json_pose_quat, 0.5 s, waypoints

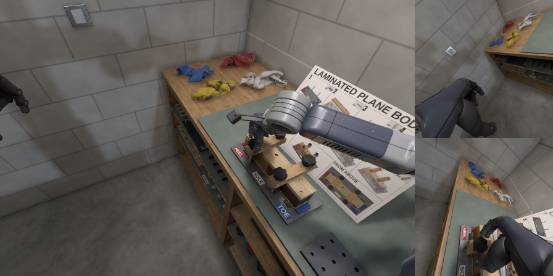R 530 -149 143, 0 0 -100, 100 -6 0, 49, tips 15 15 125, 24 79 125, 6 79 125, -10 40 66, -22 39 60. L 402 382 342, 0 0 -100, -100 0 0, 44, tips 15 -6 124, 15 -87 125, 6 -44 74, -10 -40 66, -21 -39 59. Base. Head 0 46. Camera 114 0 592, 69 0 -72, 0 -100 0
{"right": {"position": [0.530, -0.149, 0.143], "rotation": [0.000, 0.726, 0.687, 0.001], "gripper": 0.049, "thumb": [0.015, 0.015, 0.125], "index": [0.024, 0.079, 0.125], "middle": [0.006, 0.079, 0.125], "ring": [-0.010, 0.040, 0.066], "little": [-0.022, 0.039, 0.060]}, "left": {"position": [0.402, 0.382, 0.342], "rotation": [0.001, -0.707, 0.708, -0.002], "gripper": 0.044, "thumb": [0.015, -0.006, 0.124], "index": [0.015, -0.087, 0.125], "middle": [0.006, -0.044, 0.074], "ring": [-0.010, -0.040, 0.066], "little": [-0.021, -0.039, 0.059]}, "base": [0.000, 0.000, 0.000], "head": [-0.001, 0.802]}

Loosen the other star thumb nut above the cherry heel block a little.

{"right": {"position": [0.530, -0.148, 0.141], "rotation": [-0.003, 0.729, 0.684, -0.003], "gripper": 0.039, "thumb": [0.015, 0.020, 0.125], "index": [0.024, 0.074, 0.125], "middle": [0.006, 0.074, 0.125], "ring": [-0.010, 0.040, 0.065], "little": [-0.021, 0.039, 0.060]}, "left": {"position": [0.402, 0.383, 0.341], "index": [0.015, -0.087, 0.126], "ring": [-0.010, -0.040, 0.065]}}
